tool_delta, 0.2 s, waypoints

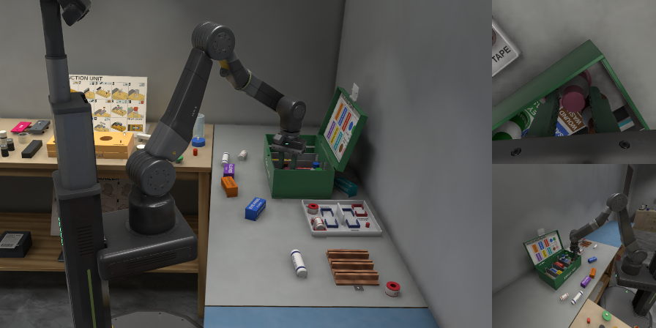R 178 739 1574, 0 100 0, -89 0 45, 33. Base. Camera 1642, 2 42 91, 100 -4 0

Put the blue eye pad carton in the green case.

R500501474500500500500
